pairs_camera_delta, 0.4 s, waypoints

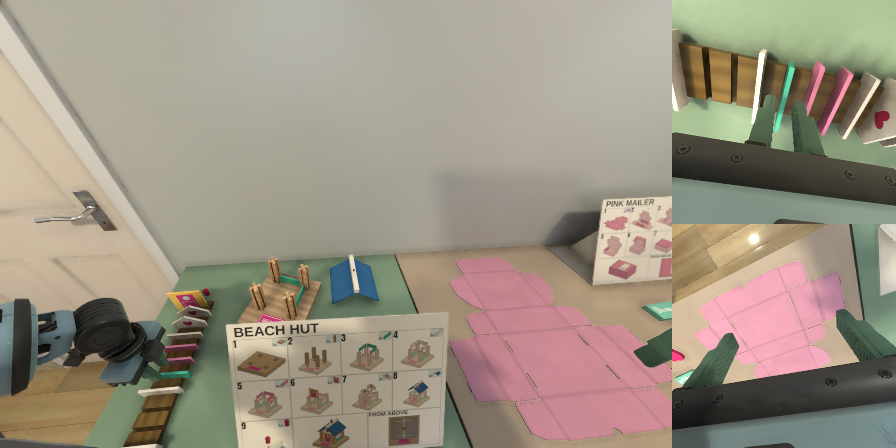R 489 183 301, 1 78 62, -100 -5 8, 110. L -420 344 531, 1 79 62, -7 -61 79, 20. Base. Head 5 38. Camera 663, 0 -79 -62

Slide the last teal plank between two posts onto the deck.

R: position x=+0 y=+0 z=+0 | L: position x=+1 y=+26 z=+22 rotation rx=+0.0 ry=-0.7 rz=+0.1 | base forward=+0 left=+0 turn_left=+0.0
